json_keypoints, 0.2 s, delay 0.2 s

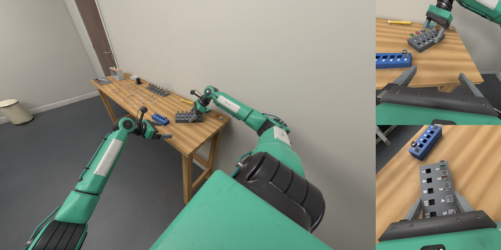R 573 -586 21, 41 41 -81, 71 -71 0, 79. L 558 -357 56, -16 -84 -52, -98 19 -1, 110. Camera 113 -67 503, 53 -57 -62, -73 -68 0
{"right": {"points": [523.3, -635.2, 118.0, 537.5, -550.4, 20.6, 608.0, -620.6, 20.6]}, "left": {"points": [576.9, -256.4, 118.6, 493.8, -344.7, 55.9, 621.4, -369.6, 56.7]}}

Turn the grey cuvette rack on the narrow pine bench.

{"right": {"points": [508.8, -629.6, 123.8, 518.5, -547.4, 26.0, 588.0, -603.6, 26.5]}, "left": {"points": [576.9, -256.4, 118.6, 493.9, -344.7, 56.0, 621.4, -369.6, 56.8]}}
